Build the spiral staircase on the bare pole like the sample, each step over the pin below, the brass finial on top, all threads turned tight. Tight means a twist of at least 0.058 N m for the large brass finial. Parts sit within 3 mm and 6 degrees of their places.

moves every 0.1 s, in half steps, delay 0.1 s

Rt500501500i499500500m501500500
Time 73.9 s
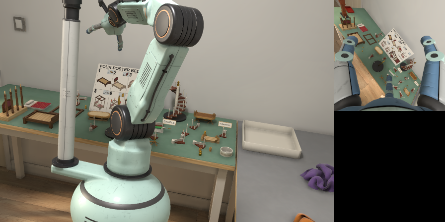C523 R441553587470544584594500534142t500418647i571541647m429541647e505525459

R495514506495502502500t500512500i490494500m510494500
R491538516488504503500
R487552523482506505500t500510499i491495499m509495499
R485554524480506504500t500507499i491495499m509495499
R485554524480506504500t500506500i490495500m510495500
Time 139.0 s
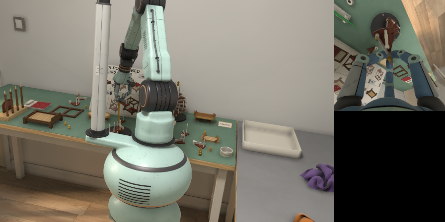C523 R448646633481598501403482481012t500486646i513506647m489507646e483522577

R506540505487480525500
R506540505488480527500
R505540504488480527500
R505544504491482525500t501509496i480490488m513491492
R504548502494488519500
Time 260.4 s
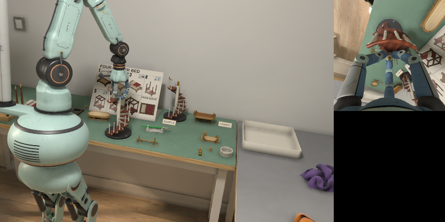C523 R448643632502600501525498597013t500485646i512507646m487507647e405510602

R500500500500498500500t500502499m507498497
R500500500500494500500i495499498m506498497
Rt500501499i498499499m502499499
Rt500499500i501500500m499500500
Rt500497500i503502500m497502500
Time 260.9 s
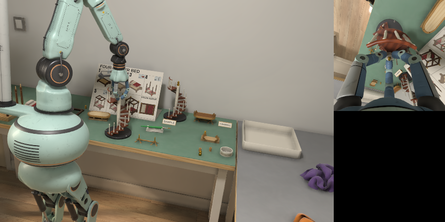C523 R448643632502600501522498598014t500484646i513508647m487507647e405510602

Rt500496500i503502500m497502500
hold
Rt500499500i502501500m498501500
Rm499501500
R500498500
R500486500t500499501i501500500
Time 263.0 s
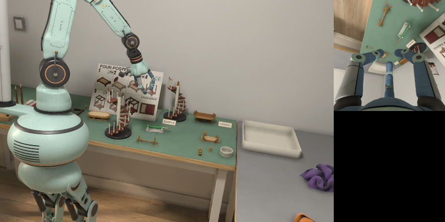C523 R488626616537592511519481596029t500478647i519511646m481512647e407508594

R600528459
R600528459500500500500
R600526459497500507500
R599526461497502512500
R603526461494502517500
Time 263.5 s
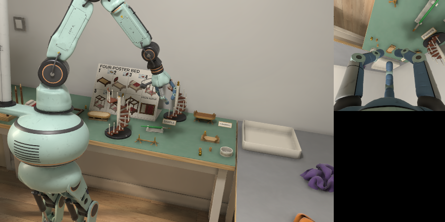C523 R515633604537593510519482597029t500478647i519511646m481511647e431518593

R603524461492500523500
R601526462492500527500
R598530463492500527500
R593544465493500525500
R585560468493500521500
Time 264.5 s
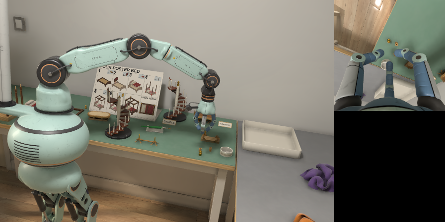C523 R555665588499600500523500597029t500478647i519511646m481511647e475573586

hold
hold
R500498500500500500500
hold
hold
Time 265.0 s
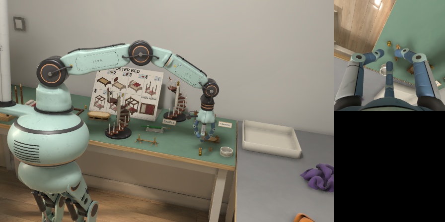C523 R555670588500600500523500597029t500478647i519511646m481511647e475574586

R500524500
R501548498500502500500
R501560498
R502556501501500498500
R499552502
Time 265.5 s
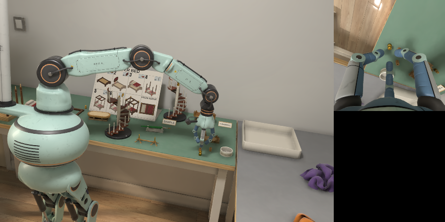C523 R556680587500600500523500597029t500478647i519511646m481511647e477581586

R500544500
R500534500
R500526500
R500516500
hold
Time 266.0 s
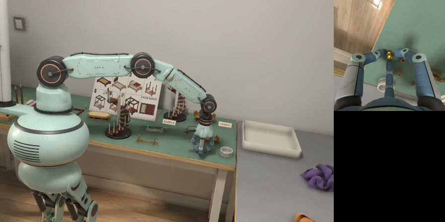C523 R555690587500600500523500597029t500478647i519511646m481511647e478588586

hold
Rt500505500i496498500m505497500
hold
Rt500506500i496498500m505497500
Rt500505500i496498500m505497500
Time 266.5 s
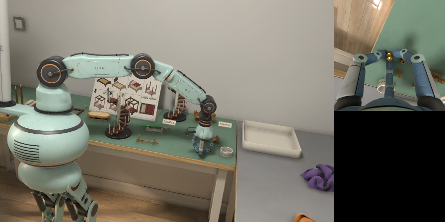C523 R555690587500600500523500597020t500483647i516509647m485509647e478588586

Rt500505500i496498500m505497500
Rt500505500i496498500m505497500
Ri495497500m505497500
Rt500503498i497498498m503498498
Rt500507496i491494494m509494494
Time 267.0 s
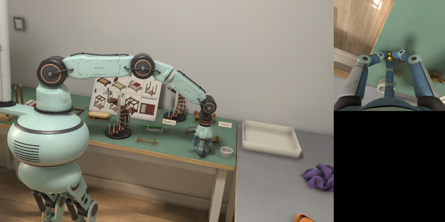C523 R555690587501600500523500597011t500487647i513508648m489506648e478588586

Rt500512493i485491490m515491490
R500498500t500514493i483490490m516490489
R500486500t500513493m516491490
R500468500
R500446500
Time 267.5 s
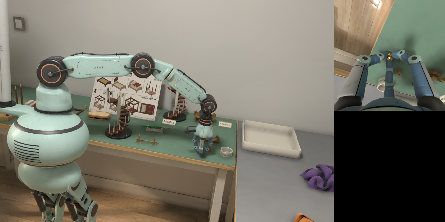C523 R556687587501600500523499597009t500488646i512507646m491506646e478585586

R500430500
R498422499
R498424499
R500452500
hold
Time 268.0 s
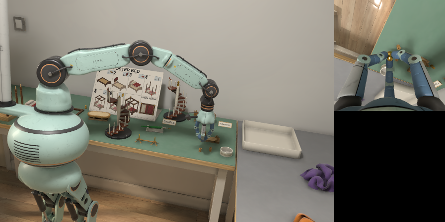C523 R555669587501600500523499597009t500488646i512507646m491506646e475572586

hold
hold
R467484514501484492500
R434470525504466482500
R414458531504458477500
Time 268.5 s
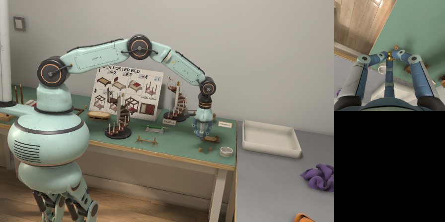C523 R549666590507600502511497599009t500488646i512507646m491506646e470559588

R409458531501456478500
R409460531498452479500
R409462531496454480500
R408460533494454480500
R408460533493456481500
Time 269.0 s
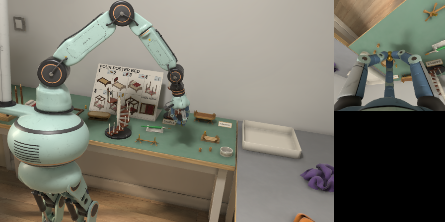C523 R525654599527596507468502595009t500488646i512507646m491506646e449531593

R408460533490454484500
R411460532489454486500
R410460534487456490500
R413462533486456492500
R413460533485456493500
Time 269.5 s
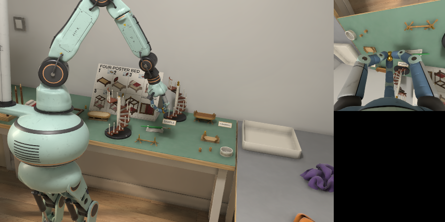C523 R501643609536593509433519572009t500488646i512507646m491506646e426516596

R414460531484456497500
R413458533482456501500
R415458534482456505500
R417458533482456511500i484489490m516492490
R415458534481456518500
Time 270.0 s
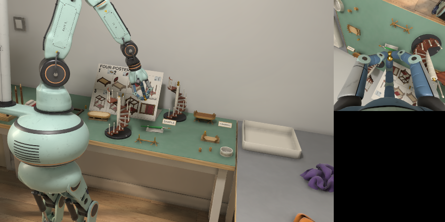C523 R477632618531595509410526535009t500488646i512507646m491506646e403508594

R415458534482456520500
R416458535483454523500
R416462536484452526500
R415470538486452527500
R426506532491460525500
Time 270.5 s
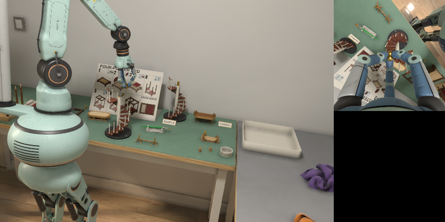C523 R453622628509600502401510489009t500488646i512507646m491506646e390505589

R448550523495472520500
R473552512497484512500
R491524505
hold
hold
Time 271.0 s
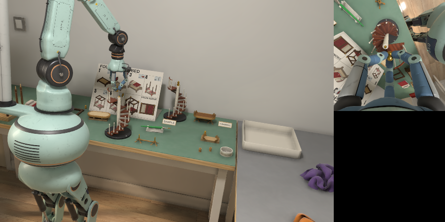C523 R445630631500600500403500475009t500488646i512507646m491506646e395506594

R507510503
R516522509499500502500
R516524509
R512522508
R505516502
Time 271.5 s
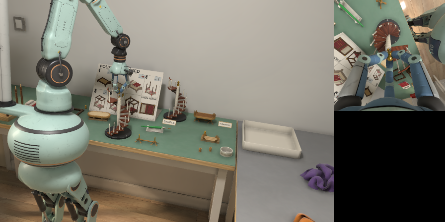C523 R448635633499600499403499475009t500488646i512507646m491506646e401508598

R502510501
R500508500m515491491
R500508500
R500510500
R500510500500508500500
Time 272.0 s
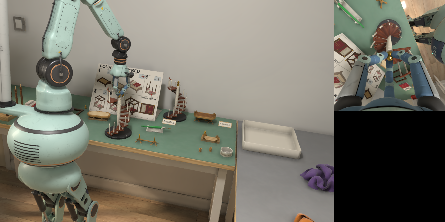C523 R448637633500600500403500476009t500488646i512507646m491506646e403509600

R500504500500548500500
R498500499500590500500t501511495i486492492m512493493
R498500499499610497500t501512494i484491490m514492491
R498500499498616499500i483491490
R498500499500614500500t501513493
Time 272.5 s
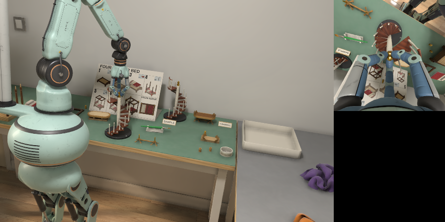C523 R449638633500600500414500552009t500487647i512506646m491505646e403509600

R497500501500616500500t501513493
R497500501498614499500
R497500501497616501500
R497500501500616500500
R497500501500616500500
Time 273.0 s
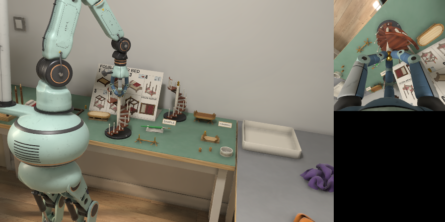C523 R449638632500600500507500600009t500487647i512506646m490505646e403509600

R495500502500616500500
R497500503500616500500
R497500503500614500500
R497500503498616499500t501514493i486492491m516492490
R498500504498616499500
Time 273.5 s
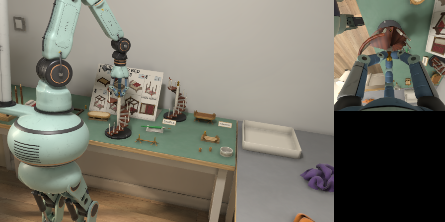C523 R449638632500600499591500540009t500488646i511506646m490505647e403509600

R498500504500618500500
R498500504500616500500
R500500504501616498500
R500500504501616498500
R500500504500616500500
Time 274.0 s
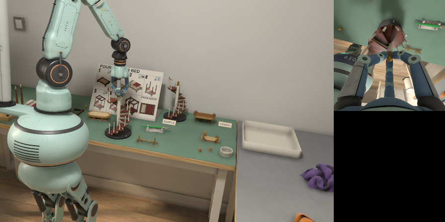C523 R448638632500600500578500437009t500488646i511507646m490506647e403509600

R500500504498616499500t501512494i485490490m516490490
R501500503498618499500
R501500503501618498500
R501500503501618498500
R501500503498614499500
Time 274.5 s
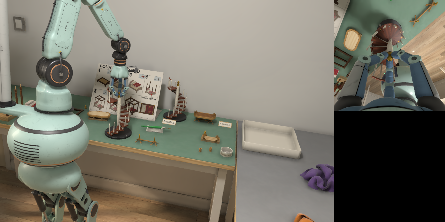C523 R448638632500600500480500402009t500489646i512507646m490506646e403509600

R501500503498608499500
R500500500500568500500
R500500500500524500500
hold
hold
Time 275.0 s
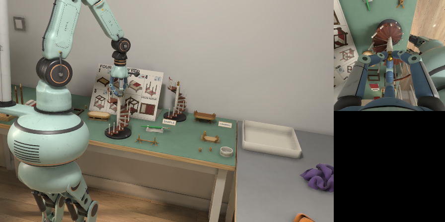C523 R448638633500600500433499425009t500488646i512507646m491506646e403509600

Rt500509495i487493493m511492493
Rt500503499i496497498m504497498
Rt500499500i501500500m499501500
Rt500497500i503502500m497502500
Rt500495500i504502500m496502500
Rt500494500i505503500m494503500
Rt500496500i502501500m495502500
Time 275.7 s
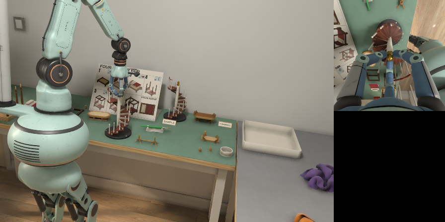C523 R448638633500600500434499425019t500483647i517509646m486509647e403509600

Rm497501500
R500500500500492500500i499500500
R500500500500450500500
R500500500500406500500
R500500500502386501500
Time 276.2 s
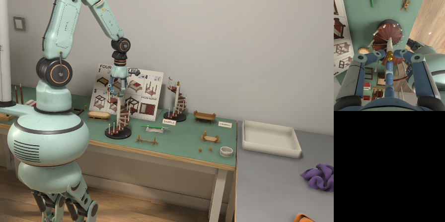C523 R448638633500600499464499407023t500481647i517510646m484510647e403509600

R500500500502382501500
R500500500502382501500
R500500500499384502500
R500500500499382502500
R500500500502384501500
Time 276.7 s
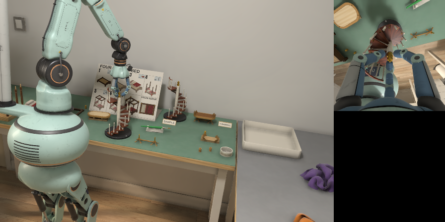C523 R448638633500600499569499428023t500481647i517510646m484510647e403509601

R500500500502384501500
R500500500502384501500
R500500500501380503500
R500500500499382502500
R500500500500380500500
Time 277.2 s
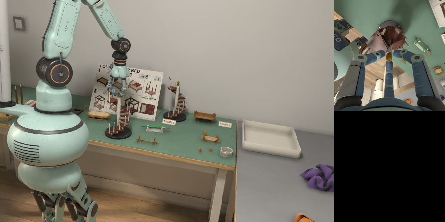C523 R448638633500600499596501529023t500481647i517510646m484510647e403509600

R500500500502380501500
R500500500502382501500
R500500500502384501500
R500500500500384500500
R500500500500380500500
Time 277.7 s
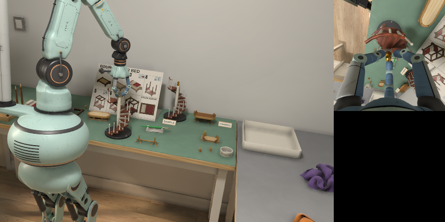C523 R448638633500600500516500599023t500481647i517510646m484510647e403509600

R500500500499380502500
R500500500499384502500
R500500500502382501500
R500500500502382501500
R500500500500380500500
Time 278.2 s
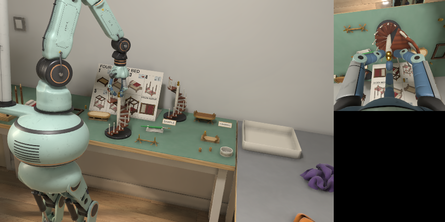C523 R448638633500600500418500557023t500481647i517510646m484510647e403509600

R500500500500382500500t500501500m501499500
R500500500502384501500t500504499i495497498m506497498
R500500500502390501500t500505500i496498500m504498500
R500500500500430500500t500504500i497498500m504498500
Rt500504501i497498501m503498501
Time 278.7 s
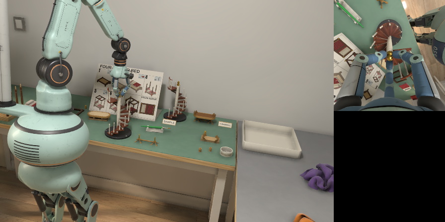C523 R448638633500600500406500466014t500485646i514508646m488508646e403509600

Rt500504500i501500500m504498500
Rt500499500i501500500m504497500
Rt500502499i498498499m501499499
Rt500507497i490494496m507495496
Rt500512494i486492493m512493492
R500500500500506500500
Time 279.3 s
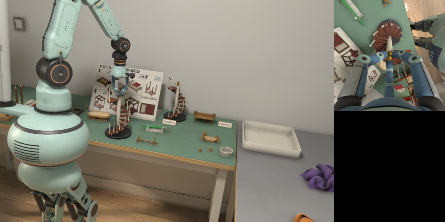C523 R448638633500600500406500465010t500487647i512507646m490506646e403509600

R500500500500546500500
R500500500500588500500t500510495
R498500499500606500500t500511495i487492493m512493493
R498500499498608499500t500512494i485491491m514492491
R498500499498608499500t500514493i484490490m515491490
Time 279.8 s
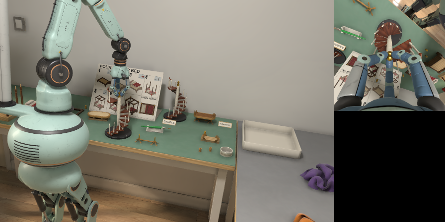C523 R449638633500600500408500539009t500487647i512507646m491505646e403509600

R497500501500608500500t500515492m516491489
R497500501500610500500i484490490
R497500501498610499500
R496500500498612499500
R496500500500608500500
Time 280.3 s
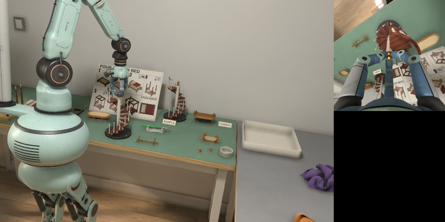C523 R449638632500600499486501599009t500487647i511506646m490505646e403509600

R497500503500610500500
R497500503500612500500
R497500503500612500500
R497500503498610499500
R497500503498612499500
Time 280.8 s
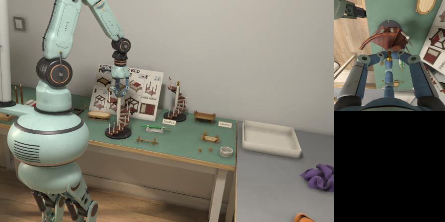C523 R449638632500600499579501562009t500487646i511507646m490505646e403509600

R498500505501610498500
R498500505501612498500
R498500504500610500500
R500500504500608500500
R500500504498612499500
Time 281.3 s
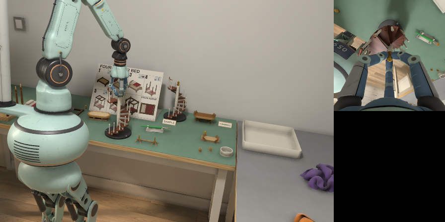C523 R448639632499600500593500464009t500488646i510508646m489506646e403509600

R500500504498612499500i486488490
R500500504499608497500
R500500504499608497500
R501500503501610498500
R501500503501610498500
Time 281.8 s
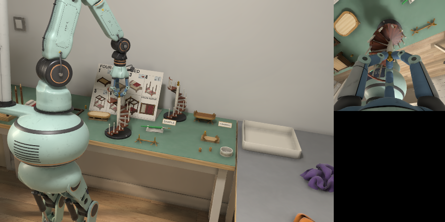C523 R448639632500600500517500401009t500489646i511508646m490506646e403509600

R501500503500612500500
R501500503498610499500
R501500503498604499500
R500500500500564500500
R500500500500524500500
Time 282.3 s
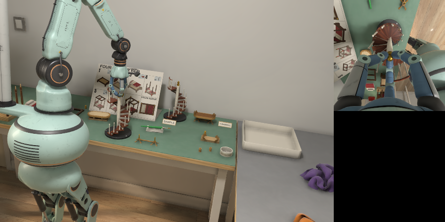C523 R448639633500600500433500426009t500488646i512507646m491506646e403509601

Rt499511494i486490491m513490491
Rt499509495i489491493m510491493
Rt499507497i491493495m508494495
Rt500503499i497498499m503498499
Rt500499500i501501500m499501500
Rt500498500i503502500m498502500
Rt500496499i504502499m496503499
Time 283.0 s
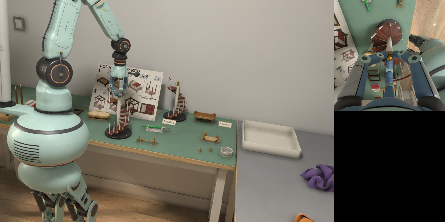C523 R448638633500600499432499427012t500486647i514508647m489507646e403509601

R500500500i503502500
Rt500497500i501501500m497502500
Rm497501501
R500500500500492500500t500498500
R500500500500454500500
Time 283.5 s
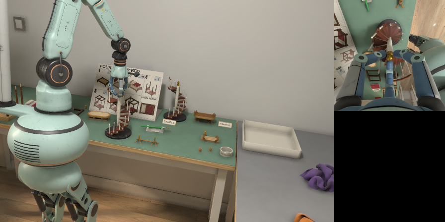C523 R448638633500600499432499426020t500482646i516510646m485509646e403509601

R500500500502414501500t500499500
R500500500502394501500
R500500500502388501500m499500500
R500500500500388500500
R500500500500388500500
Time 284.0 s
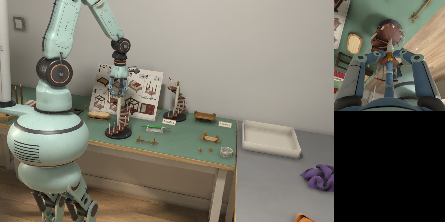C523 R448638633500600500511500401022t500481646i516510646m484509646e403509600

R500500500501392503500
R500500500501390503500
R500500500502390501500
R500500500502390501500
R500500500500388500500
